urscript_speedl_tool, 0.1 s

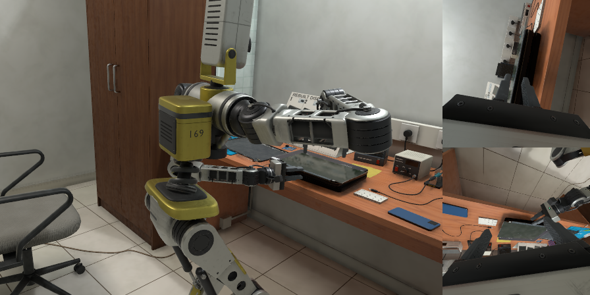R 347 345 1150, 12 87 48, -97 0 25, 110. L 332 515 1397, 95 0 30, 0 100 1, 24. Base. Camera 1320, 1 29 96, 100 -4 0

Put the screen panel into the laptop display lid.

speedl(in_tool([0.000, 0.000, 0.000, 0.00, 0.00, 0.00]), a=5) # right
rq_move(0) # right
speedl(in_tool([-0.001, -0.002, 0.024, 0.00, 0.00, 0.00]), a=5) # left
rq_move(199) # left
set_base([0.000, 0.000, 0.00])
